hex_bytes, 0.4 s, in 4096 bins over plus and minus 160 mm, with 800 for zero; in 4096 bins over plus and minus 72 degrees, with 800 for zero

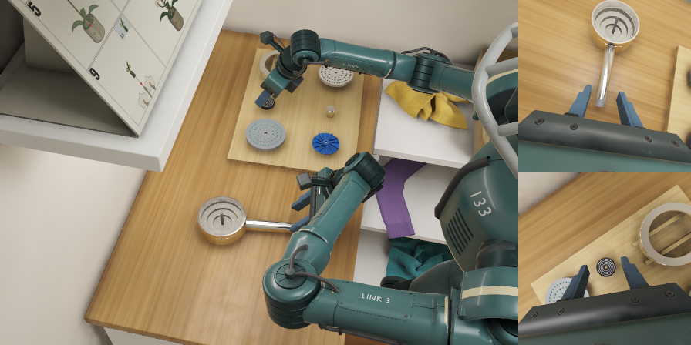R 18 1014 1018, -38 90 23, 52 0 85, 58. L 79 1023 661, -55 83 6, 10 -1 99, 46. Base. Camera 1077, 0 80 61, 100 0 0

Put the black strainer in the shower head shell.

7D78028648008008007907AB7E68658088227F894F800800800
